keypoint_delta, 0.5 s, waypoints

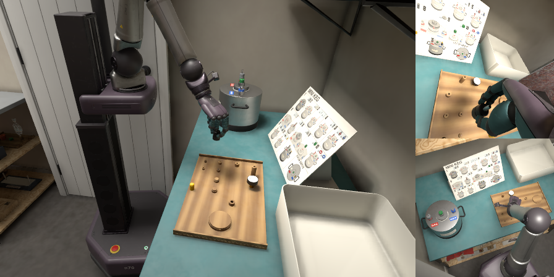R 49 436 776, 0 100 0, 76 0 -65, 18, tips 15 29 124, 24 62 126, 6 62 125, -11 43 56, -22 42 51. Base. Camera 1394, 2 51 86, 100 -4 0

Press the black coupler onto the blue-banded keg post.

R569434690506500485492500516t502515496i498490497m500494498r500500500l501499500
